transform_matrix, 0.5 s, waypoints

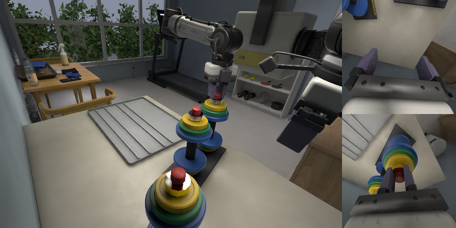R 479 75 259, 1 1 -100, -86 51 0, 24. L 607 348 308, 2 -17 -99, -99 -14 0, 94. Base. Camera 977 396 479, -59 -65 -48, -76 65 6
right matrix: -0.515 -0.857 0.008 0.479 -0.857 0.515 0.006 0.075 -0.009 -0.003 -1.000 0.259; gripper: 0.024
left matrix: 0.141 -0.990 0.020 0.607 -0.975 -0.143 -0.171 0.348 0.172 0.004 -0.985 0.308; gripper: 0.094
base: 0.000 0.000 0.000

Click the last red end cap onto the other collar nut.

right matrix: -0.513 -0.858 0.005 0.478 -0.858 0.513 0.003 0.075 -0.005 -0.003 -1.000 0.259; gripper: 0.039
left matrix: 0.133 -0.991 0.019 0.606 -0.977 -0.134 -0.168 0.348 0.169 0.004 -0.986 0.308
